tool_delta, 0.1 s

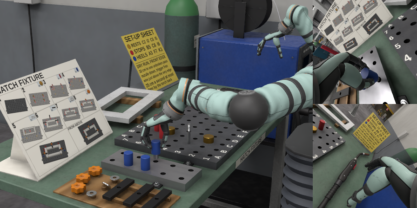R 486 434 1976, 0 100 0, -82 0 57, 81, tips 13 -10 103, 18 89 104, 3 90 105. L -1 566 1314, 0 100 0, 98 0 -18, 21, tips 13 -22 104, 18 -56 105, 3 -54 105. Base. Camera 623, 0 32 95, 100 0 0

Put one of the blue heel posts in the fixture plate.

R500500500t500500500 L504502499500500501485t502482494i499513496m500505498 B500500500
